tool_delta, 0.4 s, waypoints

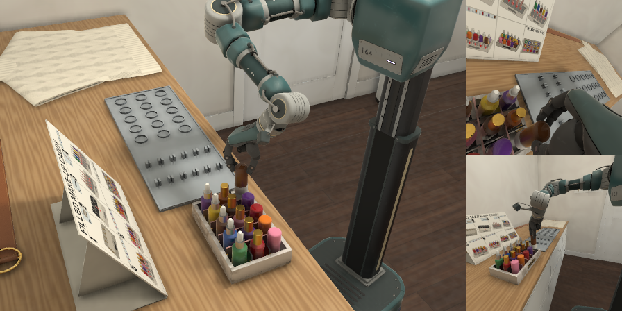R 34 766 974, 0 100 0, -90 0 43, 25, tips 15 26 124, 24 67 126, 6 67 125, -10 42 56, -22 41 51. Base. Camera 913, 1 60 80, 100 -2 0

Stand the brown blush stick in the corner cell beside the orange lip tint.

R499500523500501500486t501513497i499492498m500495498r500500500l500500500 B499499500
